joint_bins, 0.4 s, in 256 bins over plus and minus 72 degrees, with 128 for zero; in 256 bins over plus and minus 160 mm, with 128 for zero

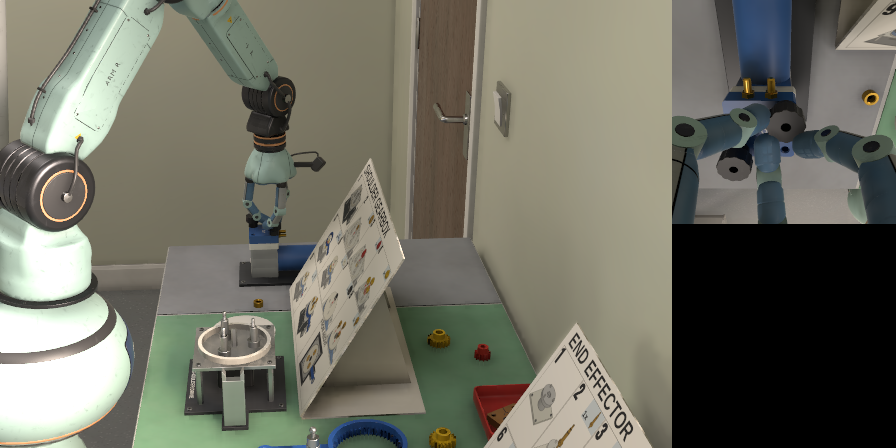R joints -24 27 111 -4 37 165, 411 189 121, 0 0 -100, -75 -66 0, 18, tips 0 -19 146, -1 16 140, -14 -6 142. Torso joints 302. Base. Camera -163 -1460 878, 36 84 -40, 92 -39 0

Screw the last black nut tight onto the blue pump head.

128 128 128 128 128 131 1 128 128 128 126 124 125 133 136 129 128 128 128 128
